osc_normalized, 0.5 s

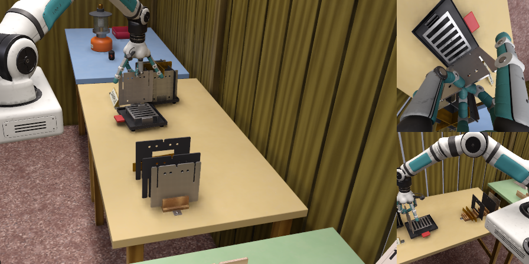R 562 473 990, 0 8 -100, 1 100 8, 1, tips 0 -7 132, 94 -31 143, 6 8 133, -5 8 133, -98 -32 142. Base. Camera -4 -1126 1637, 42 78 -47, 89 -45 7

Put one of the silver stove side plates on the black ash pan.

[0.001, 0.001, -0.154, -0.005, -0.011, 0.000, 0.94, 0.000, -0.003, 0.006, 0.000, 0.000, 0.000, -0.006, -0.002, -0.005, 0.000, 0.000, 0.000, 0.000, 0.000, 0.000, 0.000, 0.000, 0.000]
